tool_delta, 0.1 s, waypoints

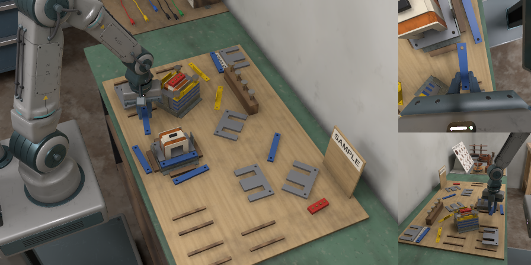R -174 1058 995, 0 100 1, -98 0 -19, 18. Base. Camera 1138, 0 76 66, 100 1 0

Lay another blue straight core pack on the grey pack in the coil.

R532451465501500570482 B500500500
